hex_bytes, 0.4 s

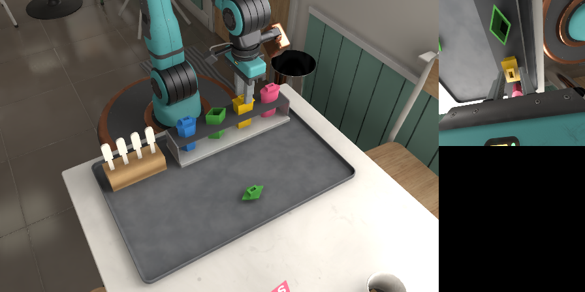R 50 648 778, 0 100 0, -50 0 87, 30. Camera 770, -1 73 68, 100 2 0

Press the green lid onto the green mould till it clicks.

95B54D7CA7E98077A2BB1
